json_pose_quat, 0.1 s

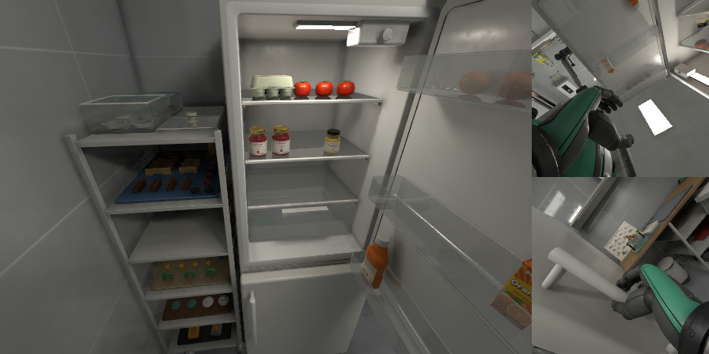R 229 -566 1040, 58 81 -2, 81 -58 0, 13, tips 16 32 124, 23 60 125, 6 61 125, -11 41 66, -22 39 60. L 246 76 1143, 19 -15 97, -15 97 18, 60, tips 15 -9 125, 21 -84 125, 4 -84 125, -12 -85 122, -26 -83 111. Base. Head 0 28. Camera 89 -1 1534, 88 0 -47, 0 -100 0
{"right": {"position": [0.229, -0.566, 1.040], "rotation": [0.319, -0.634, -0.326, -0.624], "gripper": 0.013, "thumb": [0.016, 0.032, 0.124], "index": [0.023, 0.060, 0.125], "middle": [0.006, 0.061, 0.125], "ring": [-0.011, 0.041, 0.066], "little": [-0.022, 0.039, 0.060]}, "left": {"position": [0.246, 0.076, 1.143], "rotation": [0.989, 0.085, 0.089, 0.081], "gripper": 0.060, "thumb": [0.015, -0.009, 0.125], "index": [0.021, -0.084, 0.125], "middle": [0.004, -0.084, 0.125], "ring": [-0.012, -0.085, 0.122], "little": [-0.026, -0.083, 0.111]}, "base": [0.000, 0.000, 0.000], "head": [-0.001, 0.488]}

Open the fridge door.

{"right": {"position": [0.237, -0.575, 1.040], "rotation": [0.317, -0.634, -0.321, -0.628], "gripper": 0.000, "thumb": [0.016, 0.046, 0.121], "ring": [-0.010, 0.040, 0.067], "little": [-0.021, 0.039, 0.060]}, "left": {"position": [0.248, 0.076, 1.142], "rotation": [0.989, 0.085, 0.090, 0.081], "gripper": 0.061, "thumb": [0.015, -0.009, 0.124], "index": [0.021, -0.085, 0.126], "little": [-0.027, -0.087, 0.109]}, "base": [0.000, 0.000, 0.001]}
